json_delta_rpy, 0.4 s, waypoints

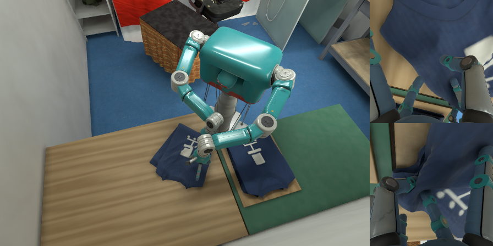R 473 59 32, 11 -12 -99, 24 -96 14, 4, tips 0 -31 122, 85 0 117, 0 -14 118, -76 0 122. L 616 111 78, 8 -4 -100, 41 -91 7, 40, tips 0 27 123, 96 0 108, 0 -27 123, -97 0 108. Base. Camera 971 255 1132, -42 -28 -86, -56 83 0

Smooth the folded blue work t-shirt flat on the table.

{"right": {"position": {"x": 8.5, "y": -11.6, "z": -3.8}, "rotation": {"roll": 2.1, "pitch": 1.3, "yaw": -5.9}, "grip": 0.38, "thumb": {"thumb_x": 0.0, "thumb_y": -0.9, "thumb_z": 1.0}, "index": {"index_x": 11.4, "index_y": 0.0, "index_z": -9.0}, "middle": {"middle_x": 0.0, "middle_y": 48.2, "middle_z": 4.8}, "ring": {"ring_x": -19.8, "ring_y": 0.0, "ring_z": -12.4}}, "left": {"position": {"x": -0.5, "y": 9.6, "z": -1.3}, "rotation": {"roll": 0.6, "pitch": 0.3, "yaw": -3.5}, "thumb": {"thumb_x": 0.0, "thumb_y": 0.4, "thumb_z": -0.1}, "index": {"index_x": 0.1, "index_y": 0.0, "index_z": -0.1}, "middle": {"middle_x": 0.0, "middle_y": -0.5, "middle_z": 0.5}, "ring": {"ring_x": 1.2, "ring_y": 0.0, "ring_z": 1.1}}, "base": {"forward": -0.1, "left": 0.0, "turn_left": 0.0}}
